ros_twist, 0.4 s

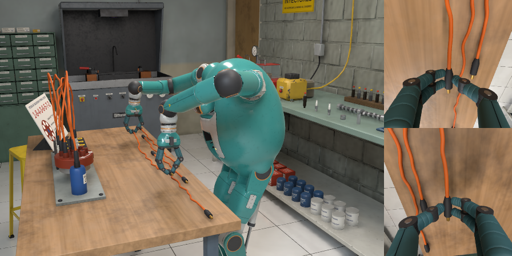R 397 -399 59, 6 -14 -99, 100 0 6, 10, tips 0 -14 144, 12 13 146, -12 12 146. L 399 263 61, 5 12 -99, -100 -1 -5, 10, tips 0 15 144, 12 -12 146, -12 -11 146. Base. Camera 813 1664 595, -33 -91 -25, -94 35 -1

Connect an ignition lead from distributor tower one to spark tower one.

right_twist: {linear: {x: -0.001, y: 0.004, z: 0.023}, angular: {x: 0.00, y: 0.00, z: 0.00}}
right_gripper: {position: 0.000}
right_thumb: {thumb_x: 0.000, thumb_y: -0.008, thumb_z: 0.005}
right_index: {index_x: 0.000, index_y: 0.006, index_z: 0.003}
right_middle: {middle_x: 0.000, middle_y: 0.004, middle_z: 0.001}
left_twist: {linear: {x: 0.000, y: -0.002, z: 0.023}, angular: {x: 0.00, y: 0.00, z: 0.00}}
left_gripper: {position: 0.000}
left_thumb: {thumb_x: 0.000, thumb_y: 0.004, thumb_z: 0.003}
left_index: {index_x: 0.000, index_y: -0.003, index_z: 0.001}
left_middle: {middle_x: 0.000, middle_y: -0.003, middle_z: 0.001}
cmd_vel: {linear: {x: 0.000, y: 0.000}, angular: {z: 0.000}}
